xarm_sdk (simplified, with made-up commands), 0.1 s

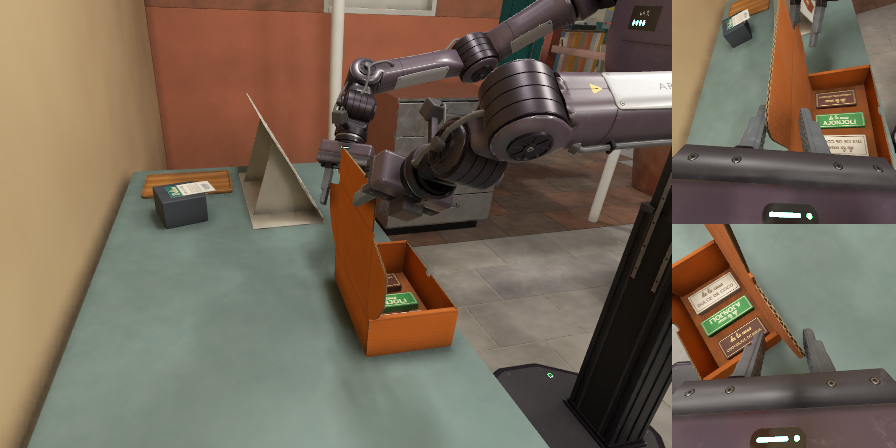R 668 -118 949, 30 54 -79, 87 -49 0, 43. L 667 114 1046, 25 -76 -60, -93 -1 -38, 34. Base. Camera 859 697 1314, -20 -87 -45, -98 21 4
right.set_servo_cartesian([668.4, -118.2, 948.6, 179.9, -38.1, 60.7])
right.set_gripper_position(331)
left.set_servo_cartesian([667.1, 114.4, 1045.9, -147.7, -45.0, -113.7])
left.set_gripper_position(266)
base.move(0.0, 0.0, 0.0)

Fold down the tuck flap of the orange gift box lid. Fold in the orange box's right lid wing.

right.set_servo_cartesian([656.9, -115.8, 948.7, 179.9, -38.1, 60.5])
right.set_gripper_position(79)
left.set_servo_cartesian([659.3, 114.9, 1044.5, -147.7, -45.0, -113.7])
left.set_gripper_position(12)
base.move(0.0, -0.1, 0.0)
